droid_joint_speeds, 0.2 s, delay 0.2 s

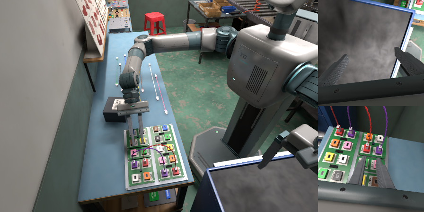R joints 82 37 -84 97 -84 48 -18, 683 -22 879, 21 67 -71, 96 -29 0, 27. L joints 128 68 -100 117 -66 106 -130, 452 399 1063, 0 0 -100, 0 -100 0, 128. Torso joints 592. Base. Camera 805 403 1509, -33 -63 -70, -88 47 -1

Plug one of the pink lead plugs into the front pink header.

[-0.21, 0.55, 0.13, 0.47, 0.21, -0.09, -0.34, 0.79, 0.00, 0.00, 0.00, 0.00, 0.00, 0.00, 0.00, 0.00, 0.001, 0.000, 0.000, 0.00]
